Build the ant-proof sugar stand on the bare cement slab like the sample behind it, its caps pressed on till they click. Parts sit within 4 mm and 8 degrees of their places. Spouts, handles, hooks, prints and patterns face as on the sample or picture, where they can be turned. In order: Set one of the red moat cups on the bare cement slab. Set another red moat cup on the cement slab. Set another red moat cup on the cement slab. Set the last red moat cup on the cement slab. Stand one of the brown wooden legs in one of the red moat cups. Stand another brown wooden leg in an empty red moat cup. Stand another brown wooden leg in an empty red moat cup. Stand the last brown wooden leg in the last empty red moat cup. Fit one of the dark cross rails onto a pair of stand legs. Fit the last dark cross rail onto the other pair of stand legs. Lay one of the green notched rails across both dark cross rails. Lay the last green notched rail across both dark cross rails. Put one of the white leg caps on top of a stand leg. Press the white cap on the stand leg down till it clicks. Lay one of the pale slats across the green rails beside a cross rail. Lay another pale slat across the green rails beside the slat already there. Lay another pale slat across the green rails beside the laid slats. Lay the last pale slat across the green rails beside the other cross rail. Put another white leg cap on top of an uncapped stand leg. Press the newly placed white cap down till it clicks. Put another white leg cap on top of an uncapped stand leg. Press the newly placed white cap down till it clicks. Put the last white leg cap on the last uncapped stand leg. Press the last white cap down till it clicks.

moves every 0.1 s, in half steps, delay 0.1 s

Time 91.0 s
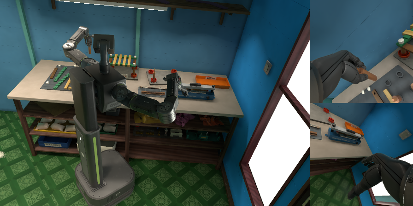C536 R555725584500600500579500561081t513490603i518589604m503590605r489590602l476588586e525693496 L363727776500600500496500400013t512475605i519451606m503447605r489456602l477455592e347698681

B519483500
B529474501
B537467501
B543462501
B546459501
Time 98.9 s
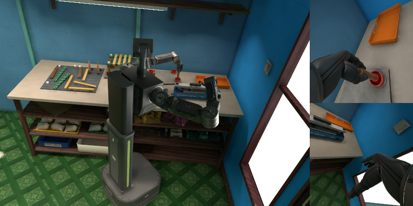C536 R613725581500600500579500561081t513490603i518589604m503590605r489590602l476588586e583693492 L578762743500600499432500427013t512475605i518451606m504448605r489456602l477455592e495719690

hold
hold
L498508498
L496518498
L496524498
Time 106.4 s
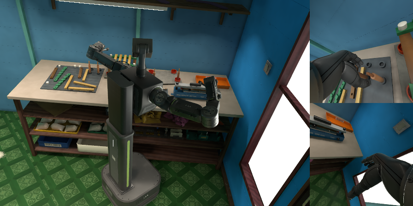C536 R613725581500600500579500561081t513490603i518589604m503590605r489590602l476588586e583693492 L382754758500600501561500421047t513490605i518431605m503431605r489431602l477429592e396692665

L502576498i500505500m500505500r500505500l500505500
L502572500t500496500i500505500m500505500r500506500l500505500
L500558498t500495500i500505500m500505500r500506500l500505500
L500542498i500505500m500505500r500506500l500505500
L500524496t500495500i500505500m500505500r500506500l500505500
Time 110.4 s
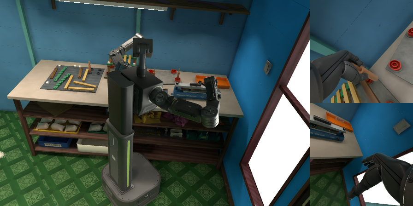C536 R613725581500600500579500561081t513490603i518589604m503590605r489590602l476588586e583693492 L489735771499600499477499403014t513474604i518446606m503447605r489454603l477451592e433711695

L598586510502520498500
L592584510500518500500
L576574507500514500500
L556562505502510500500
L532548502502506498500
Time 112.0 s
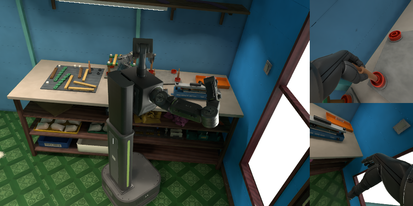C536 R613725581500600500579500561081t513490603i518589604m503590605r489590602l476588586e583693492 L512759774505600501461503408014t512474605i517447606m503447605r489454603l477451592e449722698

L500514498
L500512498
hold
hold
hold
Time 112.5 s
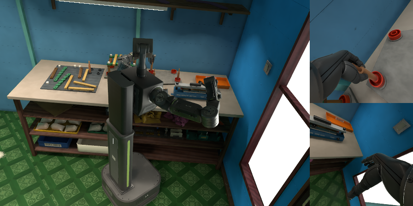C536 R613725581500600500579500561081t513490603i518589604m503590605r489590602l476588586e583693492 L512762774505600500461503408014t512474605i517447606m503447605r489454603l477451592e449723697

L498508498
L498518498
L498522498
L498522498
L498516498
L500512498
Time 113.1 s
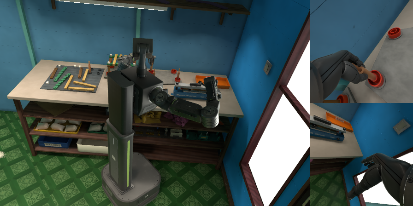C536 R613725581500600500579500561081t513490603i518589604m503590605r489590602l476588586e583693492 L512765774505600500461502408014t512474605i517447606m503447605r489454603l477451592e449724697

L500506498
hold
L498500498
hold
hold
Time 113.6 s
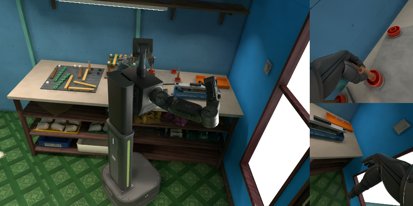C536 R613725581500600500579500561081t513490603i518589604m503590605r489590602l476588586e583693492 L512767774505600500461503408014t512474605i517447606m503447605r489454603l477451592e450725697

hold
L498500498498500500500t501494499i500505499m500502500
Lt500501500i500501500m500501500
Li500499500m500499500r500499500l500499500
L498496498t500501500i500498500m500498500r500498500l500498500
L498492498t500501500i500497500m500497500r500497500l500497500
L498484498t500502500i500497500m500496500r500496500l500496500
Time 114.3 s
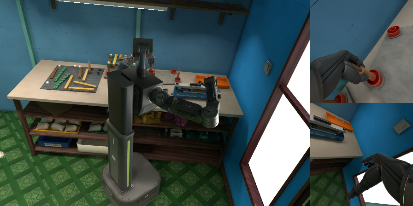C536 R613725581500600500579500561081t513490603i518589604m503590605r489590602l476588586e583693492 L512767774505600499461502408018t512476605i517445606m503446605r489453603l477450592e450725697

L494472498t500508500i500492500m500492500r500490500l499489500
L488458497500498500500t500512500i500488500m500487500r500485500l500486500
L470450494500494500500t500512500i500488500m500488500r500482500l499486501
L450446493500490500500t500508499i500493499l500488500
L421444489500484500500l501493499
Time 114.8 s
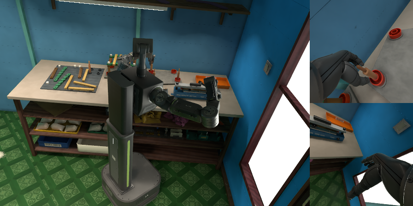C536 R613725581500600500579500561081t513490603i518589604m503590605r489590602l476588586e583693492 L509760774505600500463502407043t512488605i518432606m503432606r489435603l476434593e446722697

L397442486500480500500
L381444485500476500500
L375446484498474502500l500499500
L371458484498472502500
L369470482498470502500
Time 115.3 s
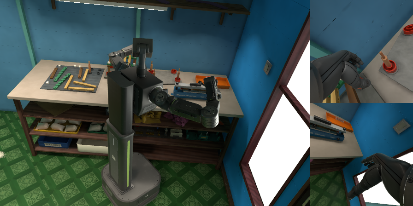C536 R613725581500600500579500561081t513490603i518589604m503590605r489590602l476588586e583693492 L487749772505600501478502402047t512490604i518431605m503431605r489431603l477429591e426712692

L365482482498468502500
L363490482498466502500
L363496482498466502500e439432452
L363498484498464502500e449440453
L363500484498464502500
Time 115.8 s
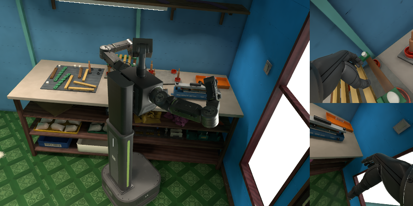C536 R613725581500600500579500561081t513490603i518589604m503590605r489590602l476588586e583693492 L458746768504600501502501400047t512490604i518431605m503431605r489431603l477428592e411696682

L363500482498464502500
L363498482500464502500
L363498482500464502500
L363498484498464502500
L365498484498464502500
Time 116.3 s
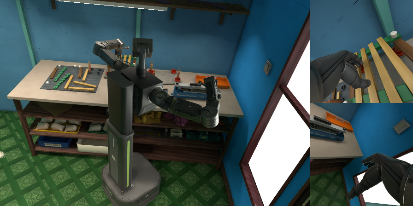C536 R613725581500600500579500561081t513490603i518589604m503590605r489590602l476588586e583693492 L429747765503600501528500404047t512490604i518431605m503431605r489431603l477428592e404687673

L365498484498464502500
L365498482500466504500
L363500482500466504500
L363502482500468504500
L363506482498468502500
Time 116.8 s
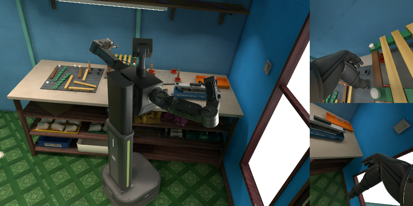C536 R613725581500600500579500561081t513490603i518589604m503590605r489590602l476588586e583693492 L400747762502600501552500415047t512490604i518431605m503431605r489431603l477428592e401684669

L365508484498470502500
L367510484500470502500
L375512484500474502500
L395514486500478502500
L419518489500484502500
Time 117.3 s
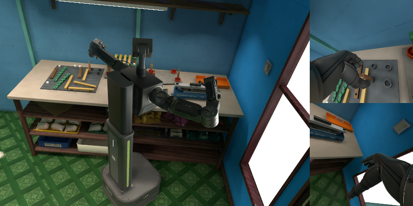C536 R613725581500600500579500561081t513490603i518589604m503590605r489590602l476588586e583693492 L374749759501600500568499426047t512490604i518431605m503431605r489431603l477428592e400687669

L446520493500490504500
L468522496500494502500
hold
L496508498
hold
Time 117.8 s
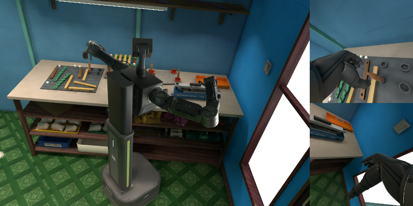C536 R613725581500600500579500561081t513490603i518589604m503590605r489590602l476588586e583693492 L363753758501600500573499432047t512490604i518431605m503431605r489431603l477428592e401692672

hold
hold
L500528498t500497500i500503500m500503500r500503500l500503500
L500558498t500494500i500505500m500505500r500505500l500506500
L500576498i500505500m500505500
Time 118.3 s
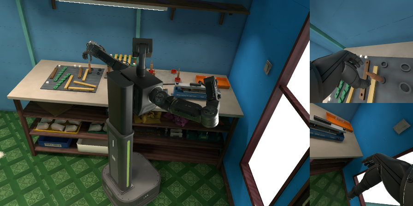C536 R613725581500600500579500561081t513490603i518589604m503590605r489590602l476588586e583693492 L362755758500600500573500432046t512490604i518431605m503431605r489431603l477429592e401693672

L500574498500500502500i500505500m500505500r500505500l500506500
L500558498t500496500i500505500m500506500r500506500l500506500
L500542498i500505500m500505500r500506500l500506500
L500524498t500497500i500505500m500506500r500506500l500506500
Lt500497500i500505500m500506500r500506500l500505500
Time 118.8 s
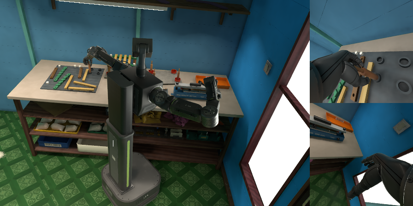C536 R613725581500600500579500561081t513490603i518589604m503590605r489590602l476588586e583693492 L363770758500600500573500432030t512483604i518440605m503440605r489441603l476440592e404699676

Lt500496500i500505500m500506500r500506500l500505500
Li500505500m500506500r500506500l501505500
Lt500496500i500505500m500506500r500506500l501505500
Lt500496500i500505500m500506500r500506500l500505500
Lt500496500i500505500m500506499r500506499l500505500
